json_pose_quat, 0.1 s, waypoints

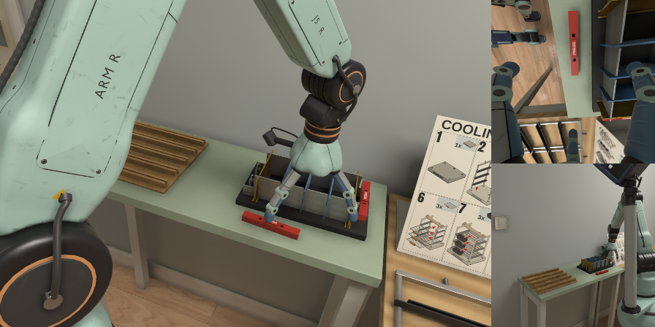R 354 -225 82, 1 -1 -100, 81 -59 1, 142, tips 0 -91 141, 79 45 141, -79 45 141. Base. Camera -199 -252 528, 79 22 -57, 32 -94 8
{"arm": {"position": [0.354, -0.225, 0.082], "rotation": [0.006, 0.892, 0.453, 0.001], "gripper": 0.142, "thumb": [0.000, -0.091, 0.141], "index": [0.079, 0.045, 0.141], "middle": [-0.079, 0.045, 0.141]}, "base": [0.000, 0.000, 0.000]}

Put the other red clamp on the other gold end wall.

{"arm": {"position": [0.332, -0.183, 0.070], "rotation": [0.004, 0.796, 0.605, 0.002], "gripper": 0.141, "thumb": [0.000, -0.090, 0.142], "index": [0.079, 0.045, 0.142]}}
